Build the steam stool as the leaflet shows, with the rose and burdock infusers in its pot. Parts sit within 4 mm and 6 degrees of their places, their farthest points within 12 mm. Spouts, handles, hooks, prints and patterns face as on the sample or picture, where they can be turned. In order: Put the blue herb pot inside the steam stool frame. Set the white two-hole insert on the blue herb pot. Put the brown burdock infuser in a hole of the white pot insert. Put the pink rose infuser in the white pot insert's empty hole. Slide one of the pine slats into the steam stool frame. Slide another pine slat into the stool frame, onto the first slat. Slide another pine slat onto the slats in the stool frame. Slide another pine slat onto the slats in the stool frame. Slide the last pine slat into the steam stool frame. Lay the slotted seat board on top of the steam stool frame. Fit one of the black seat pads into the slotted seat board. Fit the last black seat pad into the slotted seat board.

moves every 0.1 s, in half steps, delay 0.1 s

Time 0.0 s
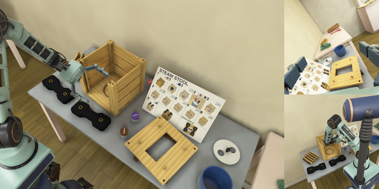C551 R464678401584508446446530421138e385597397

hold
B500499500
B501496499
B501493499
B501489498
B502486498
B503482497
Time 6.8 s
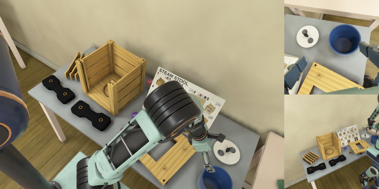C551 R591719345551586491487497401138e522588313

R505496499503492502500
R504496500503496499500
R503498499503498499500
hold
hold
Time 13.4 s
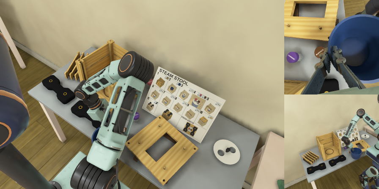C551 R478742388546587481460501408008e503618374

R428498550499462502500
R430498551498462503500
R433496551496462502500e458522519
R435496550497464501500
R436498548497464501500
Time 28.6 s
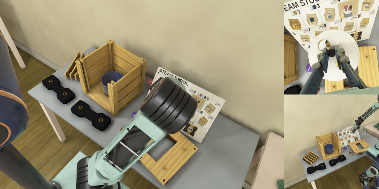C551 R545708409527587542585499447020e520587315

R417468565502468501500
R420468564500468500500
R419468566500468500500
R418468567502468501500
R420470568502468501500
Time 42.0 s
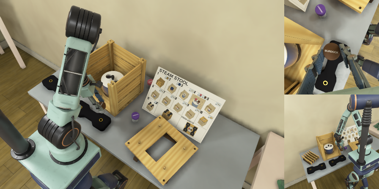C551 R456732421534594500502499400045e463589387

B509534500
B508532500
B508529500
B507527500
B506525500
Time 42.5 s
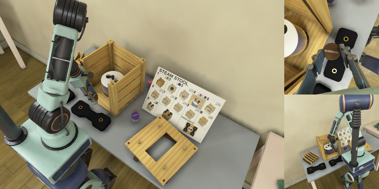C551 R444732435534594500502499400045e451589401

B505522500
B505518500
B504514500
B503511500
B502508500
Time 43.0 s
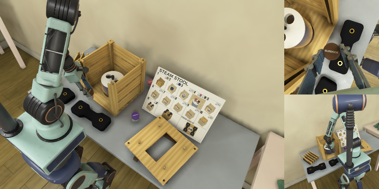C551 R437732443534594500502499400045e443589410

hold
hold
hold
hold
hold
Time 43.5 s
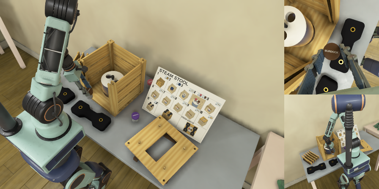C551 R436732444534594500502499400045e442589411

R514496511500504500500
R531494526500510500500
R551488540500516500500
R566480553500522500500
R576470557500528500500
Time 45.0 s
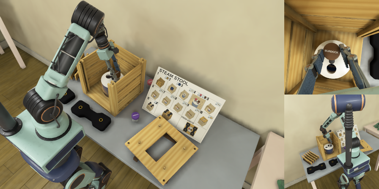C551 R475725475532594489468499405045e460602417

hold
R499514497
R499526497
R500530500
R499524502
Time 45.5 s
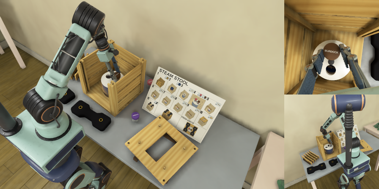C551 R475729475532594489468499405045e460603418

R500522500
R498526499
R500532500
R500536500
R500534500
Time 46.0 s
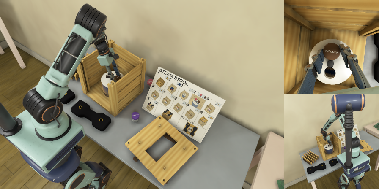C551 R475736475532594489468499405045e461607421

R500524500
R500512500
R500504500
hold
hold
R500500500500500500514
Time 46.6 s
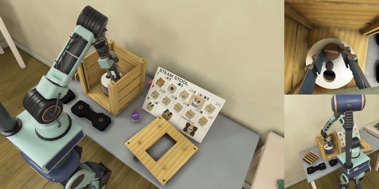C551 R475741475532594489468499405045e462610424

hold
hold
hold
hold
hold
R500490500
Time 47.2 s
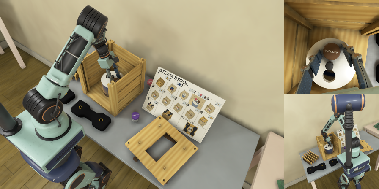C551 R475741475532594489468499405060e462610424

R500470500e502486485
R502444501500498500500e499470471
R506420501502496501500e494458459
R512402503501494503500
R519396507500490504500
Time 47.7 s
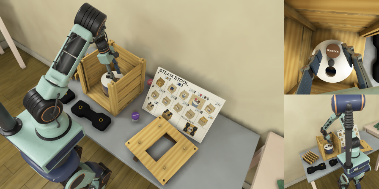C551 R475729475532594490469500405060e461604418

R528398512501488505500
R537402513501488505500
R551408516500488507500
R566420523500486507500
R582438530501486503500
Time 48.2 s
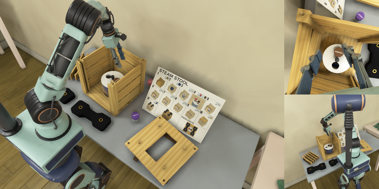C551 R484702478528596494480500402060e460594404

R593456535499488497500e534526506
R597476537498488492500e535536519
R603492538498486487500
R599514541500482488500
R591534543500476496500
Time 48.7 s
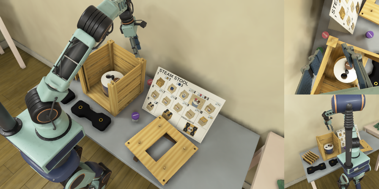C551 R509691487531595497492499400060e469601407

R578554542501474505500
R556568538501472514500
R539580532499472521500
R530592525496474526500
R521602515496480526500
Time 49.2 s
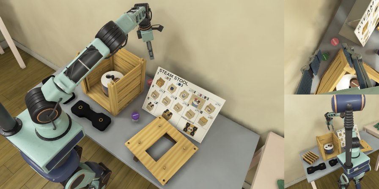C551 R526703496524597503514499401060e481621415

R512606507497488521500
R508608498497494517500
R510608492497500512500
R508608486498506508500
R505600484500510504500e513558498
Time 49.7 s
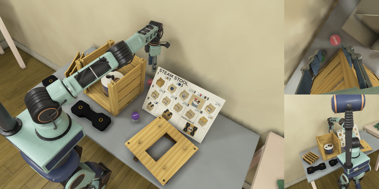C551 R531734498502600500526500403060e486648423

R504584486502510501500e516544489
R504560489
R501534494500504500500
hold
R500502500
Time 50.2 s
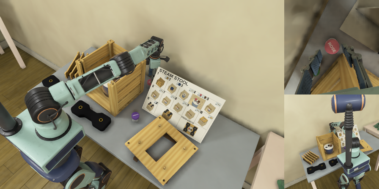C551 R532754494499600500519500402060e488659423

hold
hold
hold
R503510499
R503522499
R501530498500498500500
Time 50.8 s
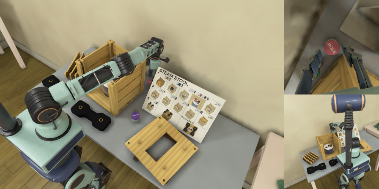C551 R532755494500600500519500402060e488660423

R500530500
R500526500
R500520500
R500510500
hold
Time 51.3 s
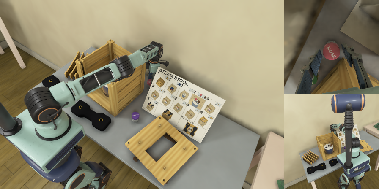C551 R532762494499600500520500402060e487665424

hold
R500500500500500500460
R500500500500500500460
R499500502500500500460
R499500502500500500460
R500500500500500500490
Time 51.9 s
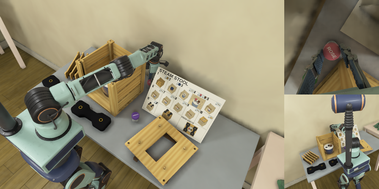C551 R532763494500600500520500402046e487665424

R500500500500500500490
R500500500500500500490
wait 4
R500480500
R500456500
R499428506500502500500
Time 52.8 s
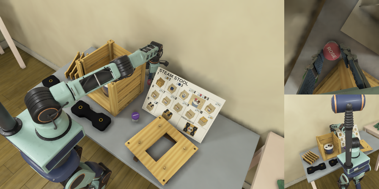C551 R532761494500600500520500402046e488664424

R496412511500504500500
R492400514500506500500
R492394514500506500500
R491392511499508502500
R490394508499508502500
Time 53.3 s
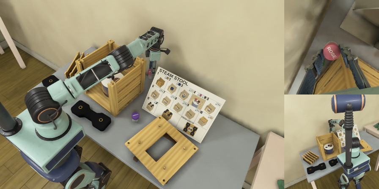C551 R531737497500600500516500401046e487649423

R489394503500508500500
R487394495500508500500
R485394486499508502500e493450484
R480396483499510502500
R474402477499510502500
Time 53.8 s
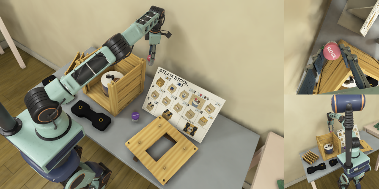C551 R528707497500600500508500400046e483635421

R464404474500508500500
R448412474500508500500
R431424475499508502500
R415446482499506502500
R404464489499504502500
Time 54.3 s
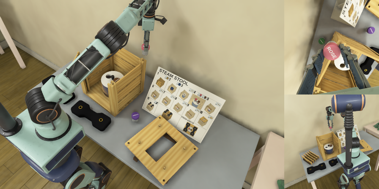C551 R516683491500600500500500400046e479614411

R395482493e472452472
R394498495499502502500e474462477
R394514495499504502500e473464484
R396526494499506502500e472470488
R404544494499506502500
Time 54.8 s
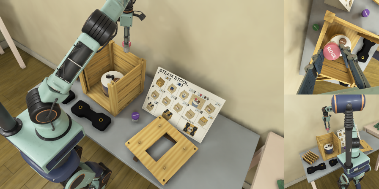C551 R488679488501600500496500400046e471601403

R415560494501506503500
R433576495501506503500
R449588495500508500500
R463598496500508500500
R472602497502506501500
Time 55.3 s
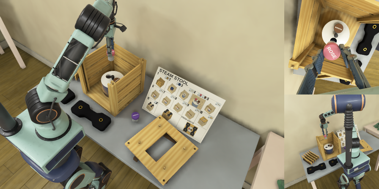C551 R467697487500600500490500401046e466598404

R482600499502504501500
R488594500500504500500e518536532
R493570500500504500500
R496546500
R498522499
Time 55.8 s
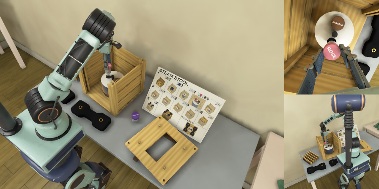C551 R462723487500600499485499401046e470606413

hold
hold
hold
hold
R503512499502500501500
R503526499
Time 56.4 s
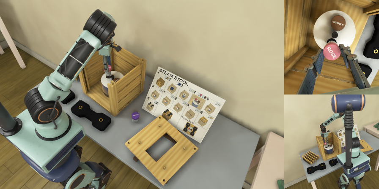C551 R462725486500600500485500401046e470607414

R503530499501500503500
R500524500
R500522500
R500526500
R500532500
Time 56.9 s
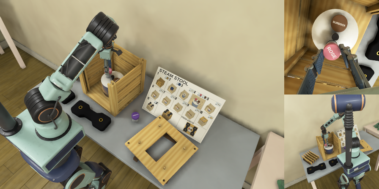C551 R462732486498600501485500401046e472611415

R500536500
R500534500
R500524500
R500512500
hold
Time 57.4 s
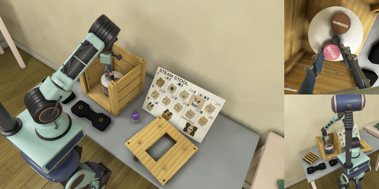C551 R462741486498600501485500401046e473615419

hold
R500500500500500500514
hold
hold
hold
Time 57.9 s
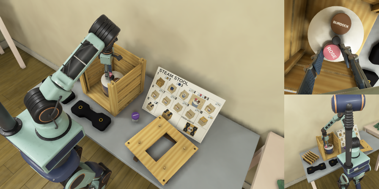C551 R462741486499600501485500401054e473615419

hold
hold
R500488500
R500470500
R497444501500498500500
R495418504499492497500
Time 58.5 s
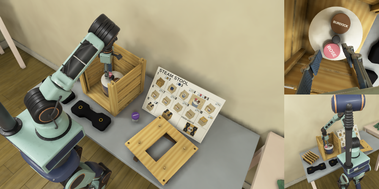C551 R462738486498600501485500401060e472614418

R489402510499484495500
R481396517500476493500e477462479
R471400525500470493489
R463408531498466492500
R448418544499464490483
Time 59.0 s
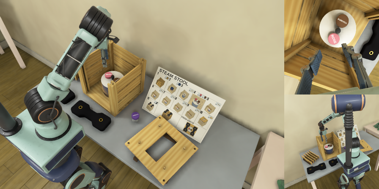C551 R458713490503600501502501400058e467603412

R436432553501464491500
R427452559502466492492
R422468565502466492500
R417480569502468492491
R416488571503470495500
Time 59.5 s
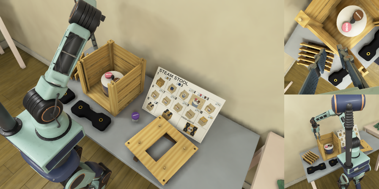C551 R441696505511599504535500406034e456602421

R415496573505468496493e457540560
R416504571505470496500e454544558
R417514569505468496500e447546557
R418526567506468494500e445548553
R424544564508466495500
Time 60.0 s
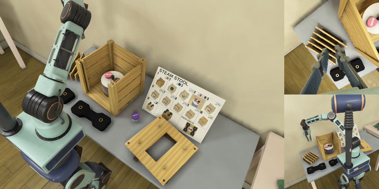C551 R418696524513599510561500421021e442613437

R430560558508466495500
R443576550508466495500
R454590542509466496500
R466598533509466496500
R473602526509468496500
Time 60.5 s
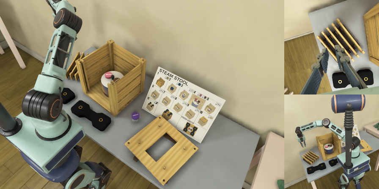C551 R400714539514597519583500444021e430629449

R476608521509468496500
R482608519508470498500e507556516
R486606515507472500500
R488602512509474501500
R491588507507480500500
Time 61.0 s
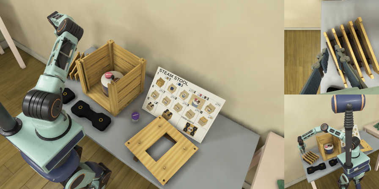C551 R394742545510595529595499470021e428643454

R496564502504488500500
R501536503
R502514501502498501500
hold
hold
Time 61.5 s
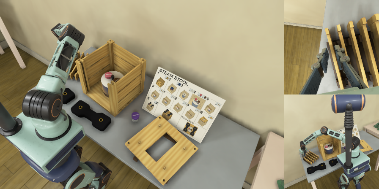C551 R392757546507594533598500480021e428651455

hold
hold
R500512500
R500524500
R500532500
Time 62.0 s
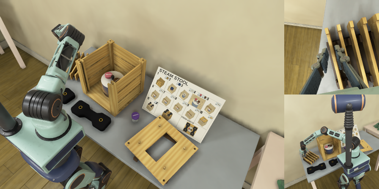C551 R393758546507594533598500480021e428651456

R500532500500502500500
R500526500
R500522500
R500512500
hold
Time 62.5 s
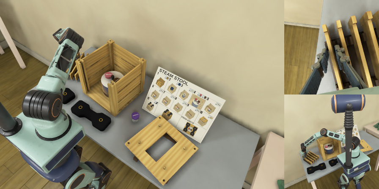C551 R393766546507594533598500479021e426657456

hold
R500500500500500500479
R500500500
hold
hold
hold
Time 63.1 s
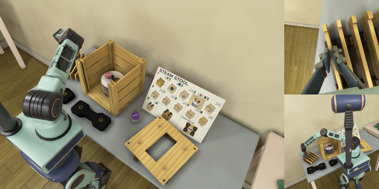C551 R393766546507594533598500479009e426657456

hold
hold
hold
R500480500
R500458500e515476495
R500438500
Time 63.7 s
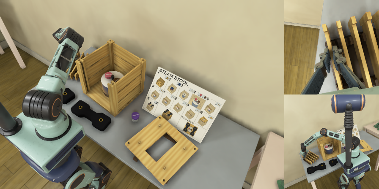C551 R392763546507594533598500479008e426656456

R501428498
R504418493498506499500
R508410486498514499500
R515410474500524500500
R523414465500532500500
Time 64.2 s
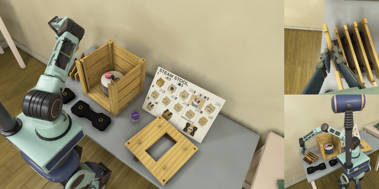C551 R394741544509594533596500472008e429642453

R528422461497536501500e512440477
R529428459497538501500e509446477
R531430456498538499500e507444472
R532428454498538499500
R534430451498538499500
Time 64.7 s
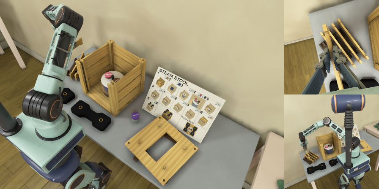C551 R401721532520594528581500442008e433624446

R539432446498538499500
R539436442498538499500
R541440438499538502500
R544448438499538502500
R545452436498538499500
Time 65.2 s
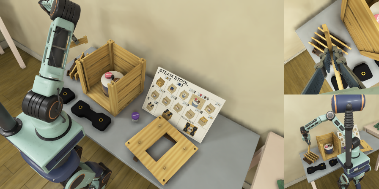C551 R411704519527594521559501419008e435607435

R543458435498538499500e512462461
R543462435497538501500
R546468434497538501500
R545474436498538499500
R544478438498540499500
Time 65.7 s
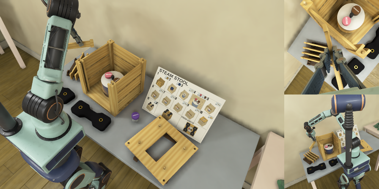C551 R424692499533594509524500403008e438596422

R544482438497540501500
R544486438497538501500
R543486440500536500500
R541488438500536500500
R543490435498538499500
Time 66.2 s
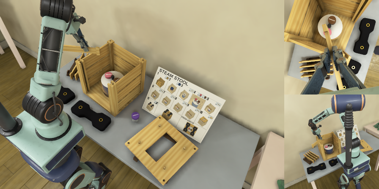C551 R434688484534594498492500400008e438588410

R546494434498538499500
R546496434497536501500
R547496428497536501500
R552498424500538500500
R552504424500536500500
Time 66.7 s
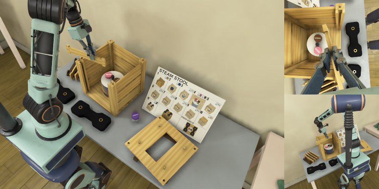C551 R448687463530594484455500411008e437581397

R547510428498532499500
R535518449498522499500
R520522470498512499500
R508514486498506499500
R502504497500502500500
